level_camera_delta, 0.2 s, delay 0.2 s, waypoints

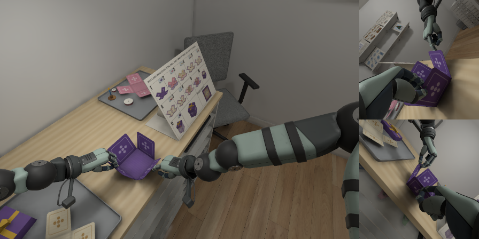R -37 547 265, -11 99 9, -85 -14 51, 0, tips 28 66 79, 25 92 102, 5 34 54, -8 31 49. L -226 526 291, 23 93 28, -72 36 -60, 0, tips 12 -33 104, 20 -44 105, 4 -41 105, -8 -36 47. Base. Camera 612, 0 72 70, 100 0 0

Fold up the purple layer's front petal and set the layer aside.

R439488540499514501500t500500500i500500500m500499500r500500501 L500500500500500500501t499492497i499504498m500503498r500501501 B500500500
